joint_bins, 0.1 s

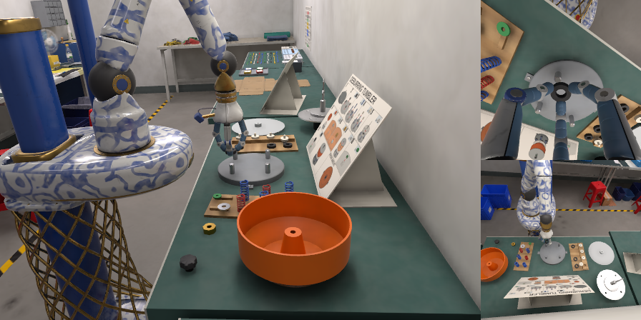R joints -47 22 -23 139 23 21 -86, 329 130 101, 1 0 -100, 0 100 0, 28, tips 0 -22 146, 19 11 146, -19 11 146. Torso joints 580. Base. Camera 454 -873 506, -9 91 -40, 100 7 -6

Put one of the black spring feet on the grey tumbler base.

128 128 128 129 128 127 127 23 128 128 128 128 128 128 128 128 128 128 128 128 128
